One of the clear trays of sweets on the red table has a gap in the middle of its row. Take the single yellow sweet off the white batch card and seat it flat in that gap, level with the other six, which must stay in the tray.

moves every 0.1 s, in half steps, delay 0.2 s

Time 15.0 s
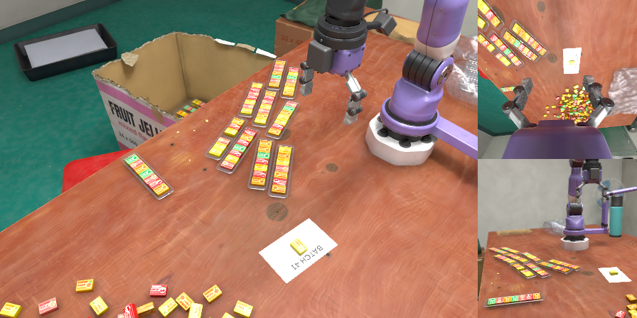C545 R534589370500600500559500419082

hold
R500502498
R495512492498500502500
R488528481496500504500
R482544471495502508500
R477560462493502511500
R476572456489500513500
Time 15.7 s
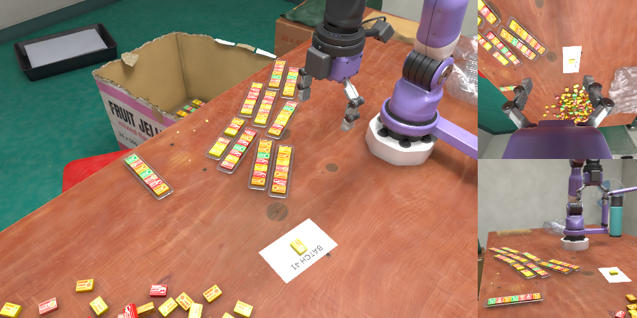C545 R532593367498600498559500419082

R478582454487502517500
R482588453487502519500
R486590455485500519500
R493586460485500519500
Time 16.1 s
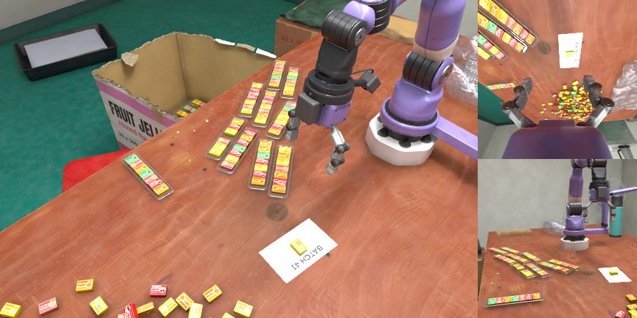C545 R527610358487599491557500418082

R499580466485498519500
R504570474487498517500
R506558479487498515500
R507546485489496513500
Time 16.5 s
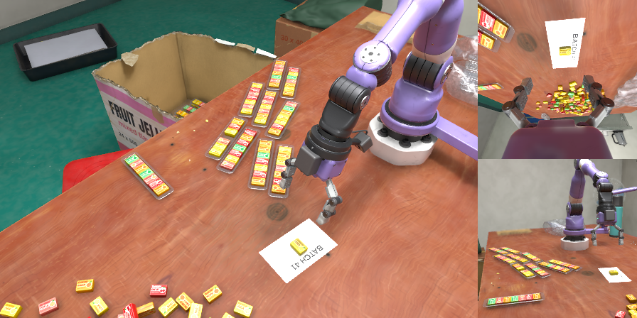C545 R526629349473595482558500419082

R507534491493496511500
R506522496494498506500
R504512498
hold
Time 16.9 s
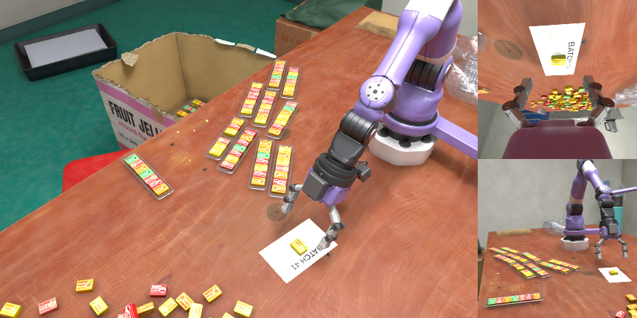C545 R527638347465590475560500420082

hold
R498508498500500500460
R496516496500500500460
R494522494500500500460
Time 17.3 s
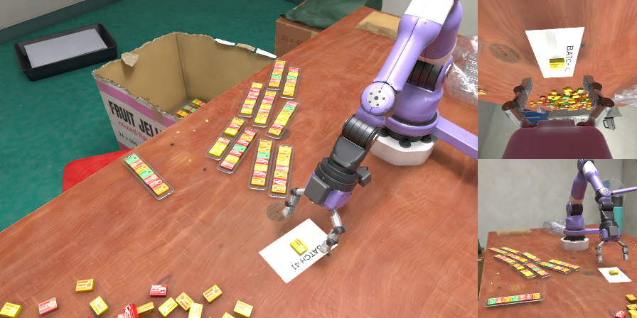C545 R527639346465590474560500420082

R494524494
R496518498500500500461
R498510500
hold
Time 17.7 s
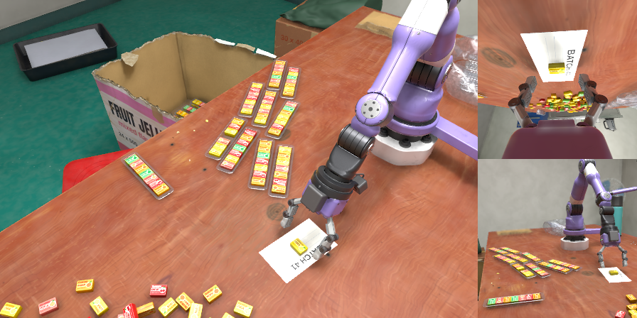C545 R526644345465590474560500420053

hold
hold
hold
hold
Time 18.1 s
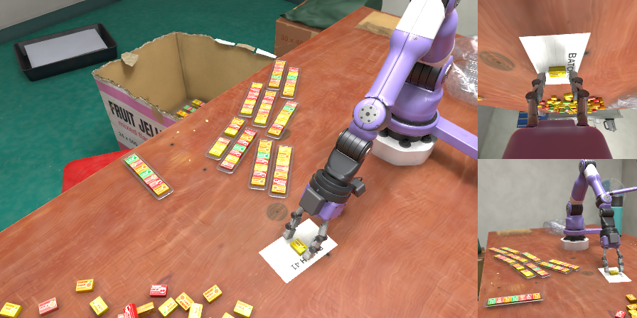C545 R526645345465590474560500420040

hold
R500498500500500500484
hold
hold
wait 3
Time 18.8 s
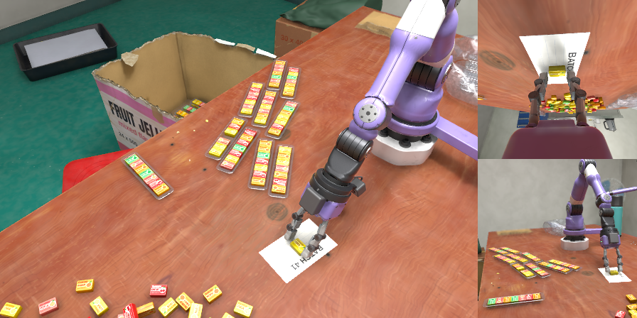C545 R526645345465590474560500420028

hold
R500500500500500500495
hold
hold
R498486504
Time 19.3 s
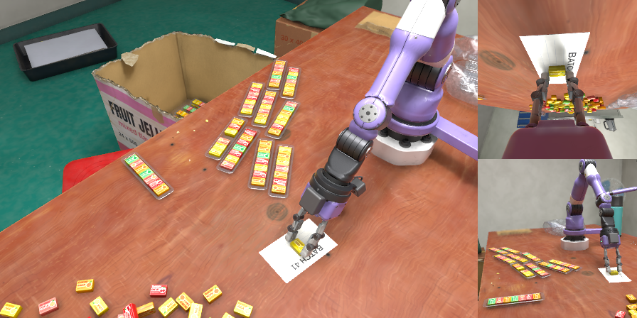C545 R526645345465590474560500420028

R495472512502496500500
R486464531504492498500
R476460550504492496500
R467460567506488496500
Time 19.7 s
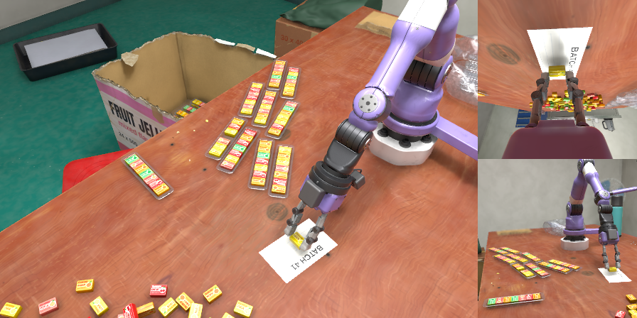C545 R524639349467591474562500422028

R462466577508484495500
R460476583509482493500
R459482586509482493500
R457488588509480493500
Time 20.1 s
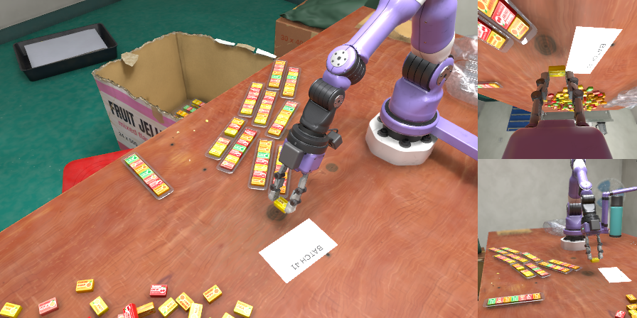C545 R517632365474593475571501429028

R459492588511480493500
R459496588511480493500
R457498590509480493500
R457504590509482493500
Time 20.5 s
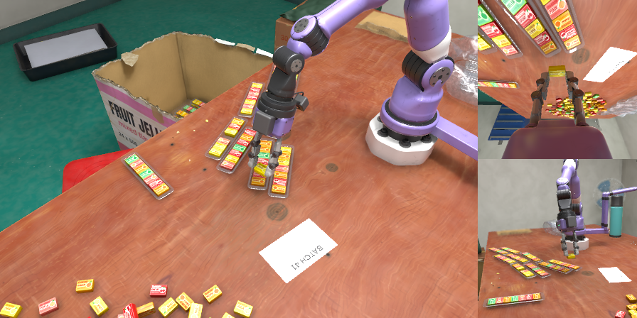C545 R508629385483596478581501441028

R459508588509482493500
R459512588510484495500
R459516588508488497500
R464520577506492498500
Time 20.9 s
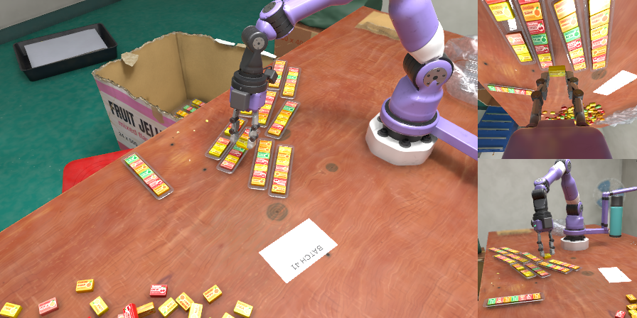C545 R499631404490598482588500453028

R471524563504496498500
R479524544502498500500
R486524529
R491518517
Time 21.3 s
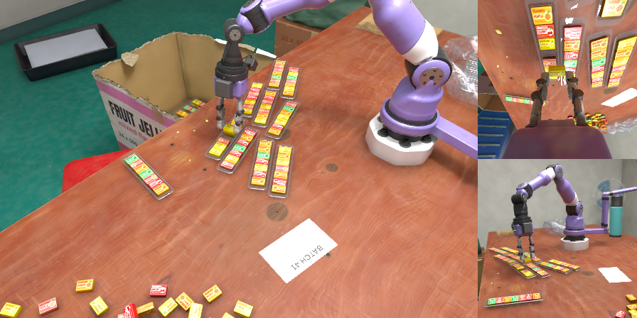C545 R492635418493598484590499457028

R494510506
hold
R500502500
hold
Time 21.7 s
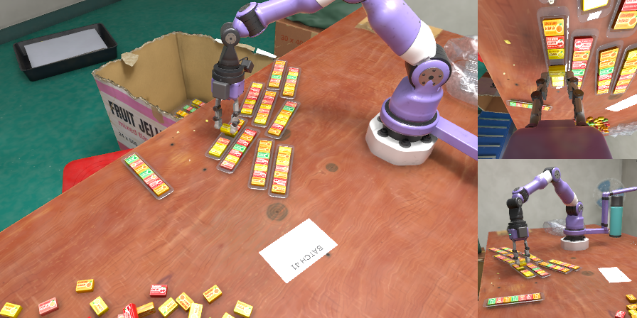C545 R491638421493598484590500457028

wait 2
R500506502
R500512502
R500514500
R500512500
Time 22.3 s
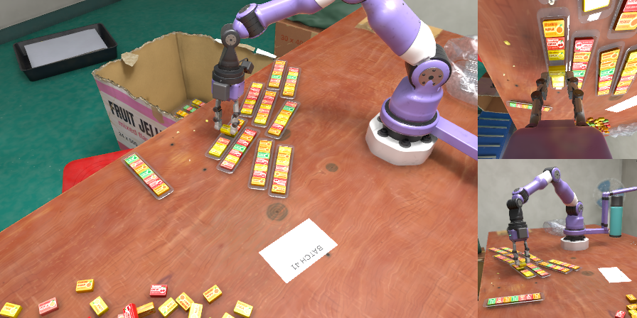C545 R491639421493598484590500457028

R500510500
R498508498
R498506496
R498506496
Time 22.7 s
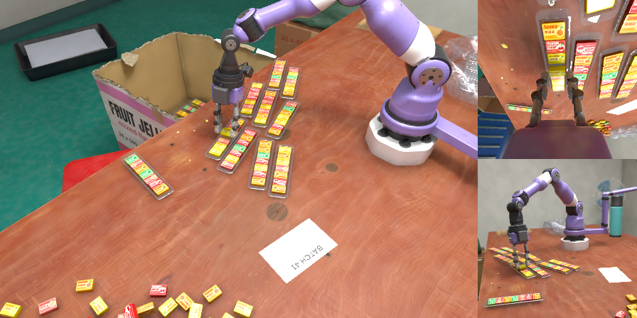C545 R491642421493598484590500457028

R500506498
R500506500
R502506502492500505500
R502504502485500507500
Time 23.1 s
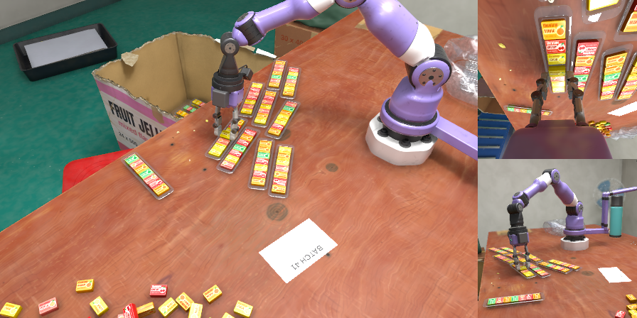C545 R491643420493598484590500457028

R502502504481500508500
R502502504483500507500
R500502502490500505500
hold
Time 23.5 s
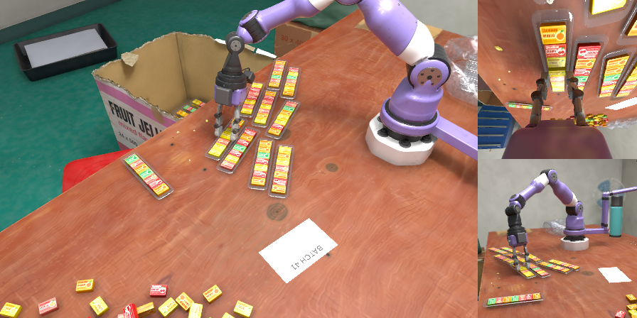C545 R491644421487595472590500457028

R500500502
hold
hold
hold
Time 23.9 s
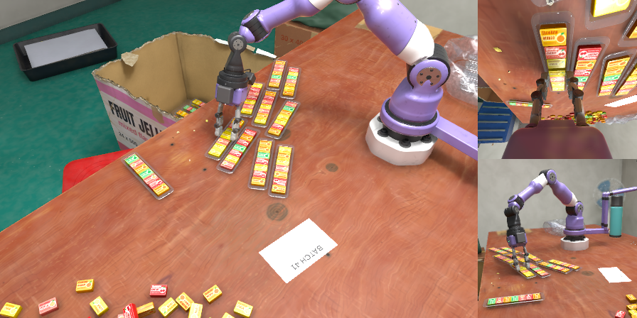C545 R491644421486595471590500457028

R500500500500500500510
R500500500500500500505
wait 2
R500494500
R500482502
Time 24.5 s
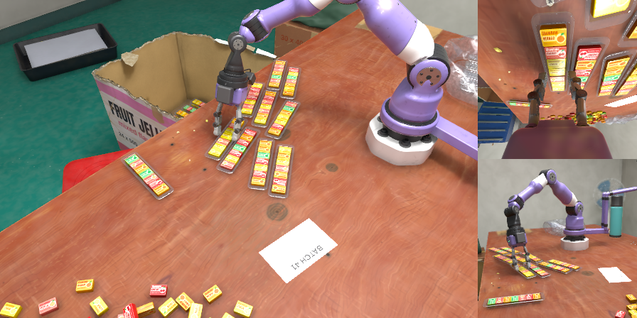C545 R491644421486595471590500457033

R503466508500500500523
R507448515
R512444521
R512450525
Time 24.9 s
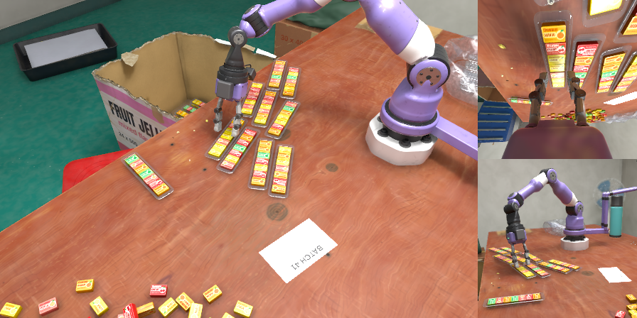C545 R492636423486595471590500457035

R508468519
R505486508
R502498500
hold
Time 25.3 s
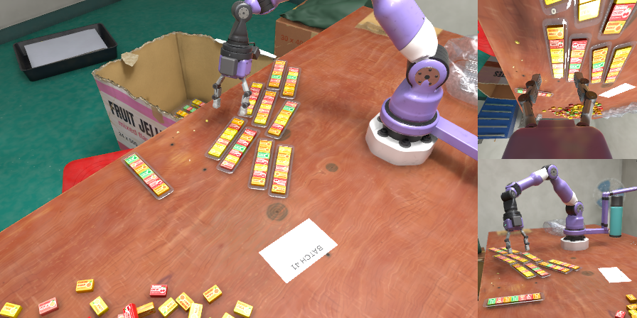C545 R494629427486595471590500457056

hold
hold
hold
hold
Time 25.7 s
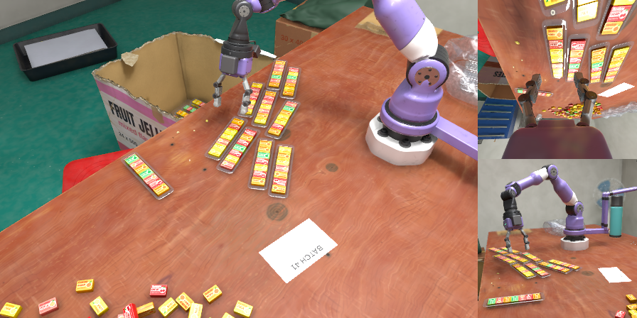C545 R494629427486595471590500457056

hold
hold
hold
hold
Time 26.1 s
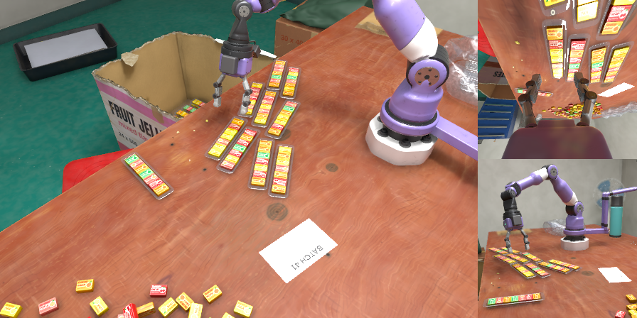C545 R494629427486595471590500457056

done
